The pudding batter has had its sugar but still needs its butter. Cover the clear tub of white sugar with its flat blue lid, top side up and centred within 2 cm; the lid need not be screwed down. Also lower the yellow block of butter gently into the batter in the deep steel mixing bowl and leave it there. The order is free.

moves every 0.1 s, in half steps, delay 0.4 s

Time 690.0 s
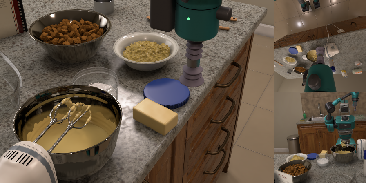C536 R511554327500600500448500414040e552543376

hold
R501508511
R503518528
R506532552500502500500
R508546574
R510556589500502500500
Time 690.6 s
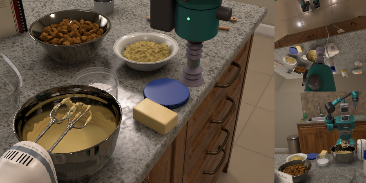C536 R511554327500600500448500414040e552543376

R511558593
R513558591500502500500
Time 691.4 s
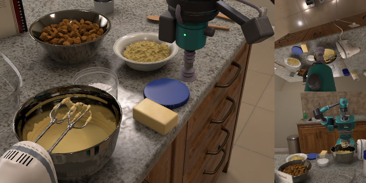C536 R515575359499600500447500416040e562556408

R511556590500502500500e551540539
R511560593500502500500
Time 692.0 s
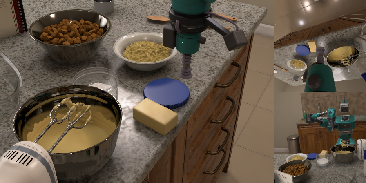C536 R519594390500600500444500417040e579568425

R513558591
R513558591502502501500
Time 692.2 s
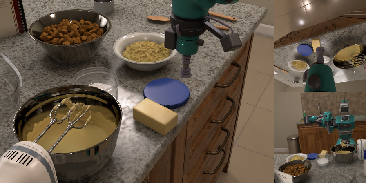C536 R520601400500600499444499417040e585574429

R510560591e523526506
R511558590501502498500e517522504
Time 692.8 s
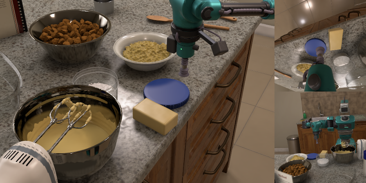C536 R524621431500600499441499419040e596587433

R501510514
hold
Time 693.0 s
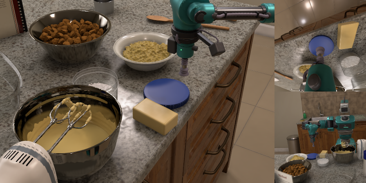C536 R525627441501600499441500420040e597590434

hold
hold
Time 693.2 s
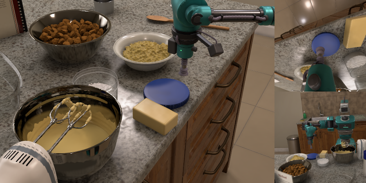C536 R526632448500600500440500420040e597591434

R500500500
R499504502
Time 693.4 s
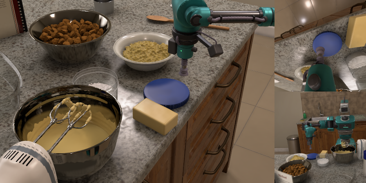C536 R526633449500600500440500420040e598592434

R499516504
R499532504
R498550506
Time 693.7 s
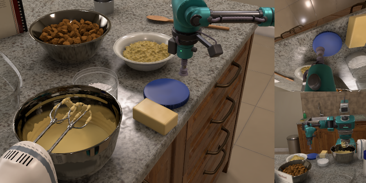C536 R526633449500600500440500420040e598592434

R498558506500500500460
R500546503
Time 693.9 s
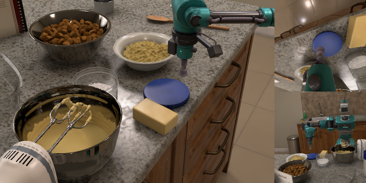C536 R526633449500600500440500420040e597592434

R500530500
R501516498
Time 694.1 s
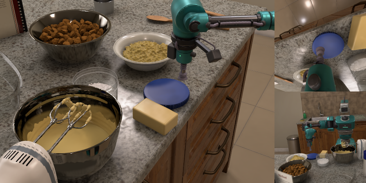C536 R526636449500600500440500420040e597593434

R500508500
R500504500
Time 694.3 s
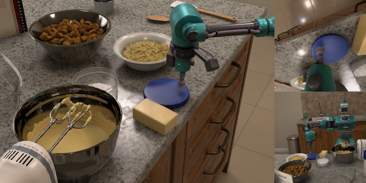C536 R526644450500600500440500420040e597595434

hold
hold
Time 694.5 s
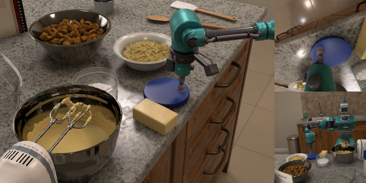C536 R526647450500600500440500420000e597597434

R503482503
R505456504500502500500
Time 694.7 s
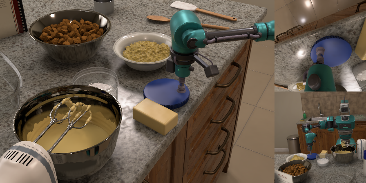C536 R526647450500600500440500420000e597597434

R503424505500516500500e504470498
R496404505500530500500e495462496
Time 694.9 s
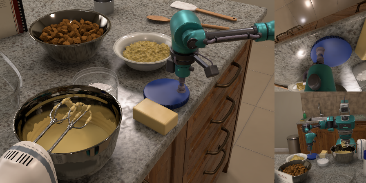C536 R526647450500600500440500420000e597597434

R475400495500534500500e471460494
R452410483498536499500
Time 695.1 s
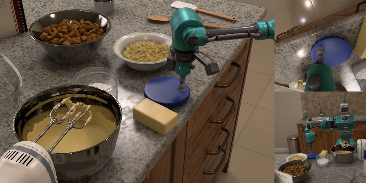C536 R526644451500600500440500420000e597597434

R426436473500538500500
R409460466500538500500
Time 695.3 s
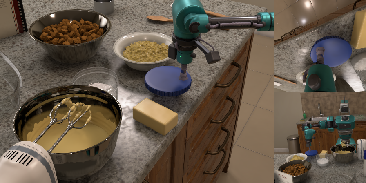C536 R526635451500600500433500425000e598594434

R403482461500536500500
R407494462502534501500
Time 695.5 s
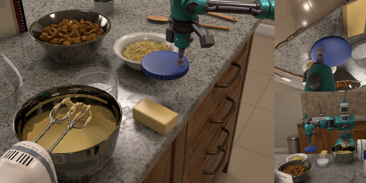C536 R524626451499600500426500432000e595589434

R427500468502524501500
R453500479500512500500
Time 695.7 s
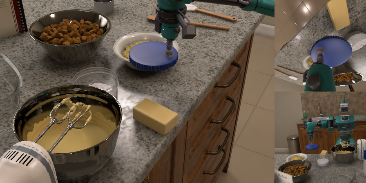C536 R514618447500600500415500447000e586586432

R472500490
R487500497502502501500
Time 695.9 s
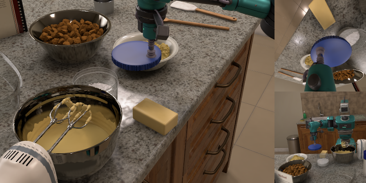C536 R503616442500600500409500459000e575584429

R496500499
hold
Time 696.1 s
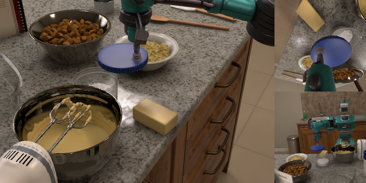C536 R496616439500600500406500467000e567583425

hold
R487506497e486494491
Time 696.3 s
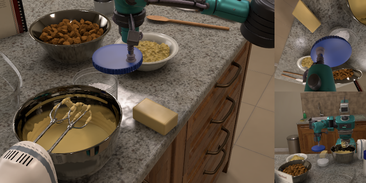C536 R493616438500600500405500468000e563583423

R471514494
R452520492
R442526491
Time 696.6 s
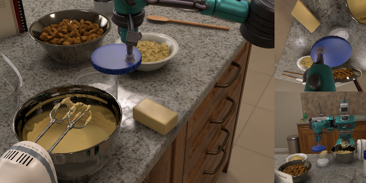C536 R493616438500600500405500468000e563583423

R452536492
R471542494
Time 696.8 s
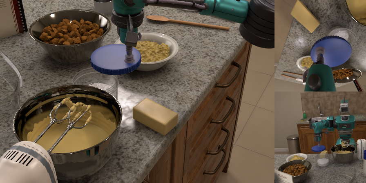C536 R492616438500600500405500468000e562583422

R487536500
R494524501
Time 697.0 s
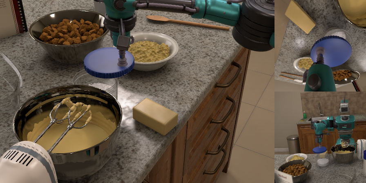C536 R488618438500600500405500468000e556584419

R498518499
R501516498500500500530
